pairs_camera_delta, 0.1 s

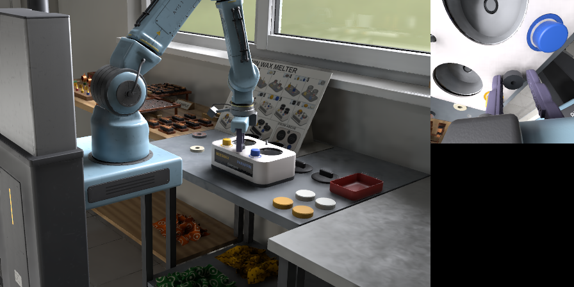R 75 0 1576, -2 96 29, -17 29 -94, 34. Base. Camera 556, 2 -96 -29

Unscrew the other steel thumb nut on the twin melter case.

position x=+7 y=+1 z=-3 rotation rx=-0.3 ry=+28.3 rz=+8.7
